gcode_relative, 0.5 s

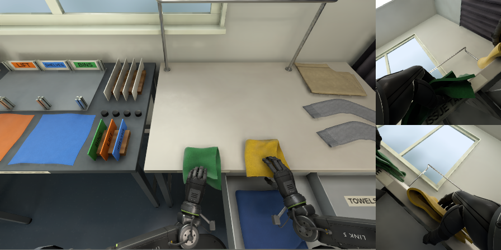R 380 -296 778, 76 20 -62, 60 16 78, 69, tips 13 -1 105, 18 80 105, 3 81 105, -11 82 102, -22 76 91. L 367 -58 796, 88 -24 -40, -39 11 -92, 8, tips 13 -24 105, 18 -44 106, 4 -45 107, -11 -42 104, -23 -40 92. Base. Head 0 53. Camera 125 -2 1393, 60 0 -80, 0 -100 0

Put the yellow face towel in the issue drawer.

T1 G91 G1 X-3.8 Y1.3 Z-0.3 A0.0 B0.0 C0.0 S52.7
T1 M100 (thumb) 0.2 8.2 0.2
T1 M100 (index) -0.2 -8.9 0.1
T1 M100 (middle) 0.1 -8.4 0.0
T1 M100 (ring) 0.1 -8.9 -0.1
T1 M100 (little) -0.2 -6.9 1.4
T2 G91 G1 X-0.2 Y-0.3 Z0.1 A0.0 B0.0 C0.0 S0.2
